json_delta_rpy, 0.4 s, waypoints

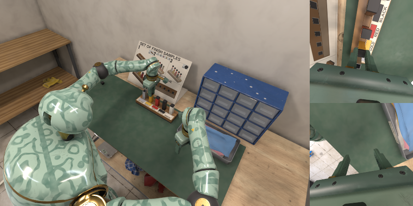R 505 -162 162, 0 0 -100, 100 0 0, 66. L 589 259 113, 1 0 -100, -93 -36 -1, 20. Base. Camera 137 -433 884, 40 57 -72, 85 -53 5

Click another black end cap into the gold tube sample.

{"right": {"position": {"x": 0.3, "y": 0.2, "z": -0.2}}, "left": {"position": {"x": 0.3, "y": 0.6, "z": 3.3}, "rotation": {"roll": 0.2, "pitch": 0.3, "yaw": 0.0}, "grip": 0.10}, "base": {"forward": 0.0, "left": -0.1, "turn_left": 0.0}}
